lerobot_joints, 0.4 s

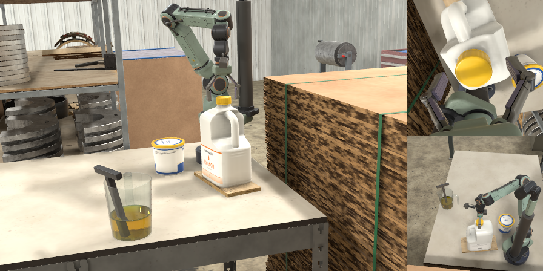R joints 38 35 112 119 68 55 146, 217 150 1254, 0 0 -100, 74 -67 0, 80. Camera 1567 902 1518, -83 -51 -24, -51 86 -4
{"j1.pos": 38.5, "j2.pos": 34.9, "j3.pos": 111.7, "j4.pos": 119.5, "j5.pos": 67.6, "j6.pos": 54.6, "j7.pos": 146.2, "grip.pos": 87}

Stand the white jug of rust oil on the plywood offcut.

{"j1.pos": 48.8, "j2.pos": 21.2, "j3.pos": 114.8, "j4.pos": 106.2, "j5.pos": 69.7, "j6.pos": 69.4, "j7.pos": 131.1, "grip.pos": 87}
